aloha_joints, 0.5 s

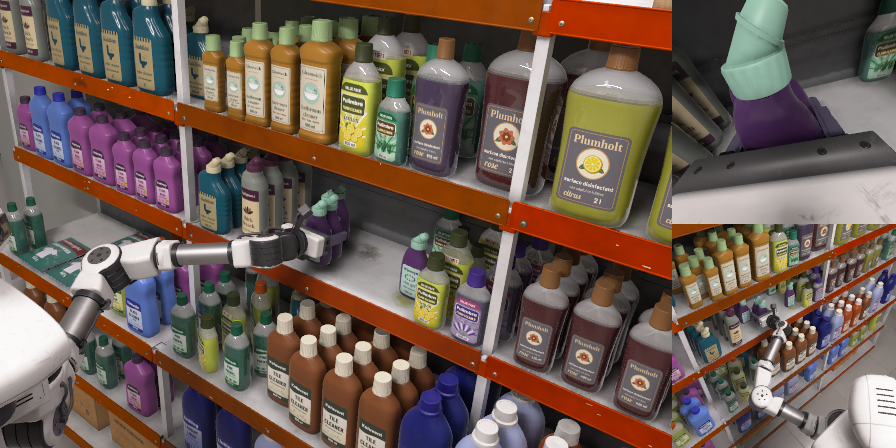R joints -37 107 78 95 147 64 -74, 953 -114 1148, 99 1 -15, 0 -100 -1, 66. Torso joints 514. Base. Camera -140 -950 1829, 72 54 -43, 62 -79 4
[-0.645, 1.871, 1.361, 1.655, 2.564, 1.118, -1.286, 0.60, 0.514, 0.000, 0.000, 0.000]

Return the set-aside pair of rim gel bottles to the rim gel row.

[-0.685, 1.865, 1.347, 1.676, 2.554, 1.105, -1.273, 0.57, 0.515, 0.000, 0.000, 0.000]
